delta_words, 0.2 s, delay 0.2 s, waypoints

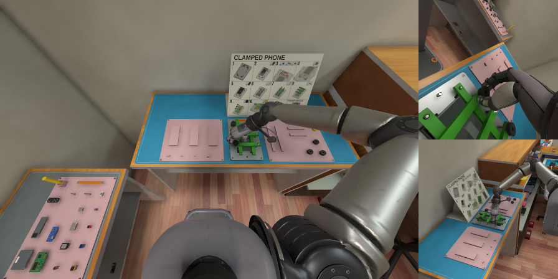R 120 547 311, 1 100 0, -99 1 -12, 18, tips 12 24 104, 20 54 105, 5 56 105, -9 34 50. Base. Head 0 59. Camera 602, 0 86 52, 100 0 0

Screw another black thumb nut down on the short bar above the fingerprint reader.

R left 3 up 1 cw 57 tipleft 1 close 16t503516495i499493498m500492497r500502497 B501499500 E497499
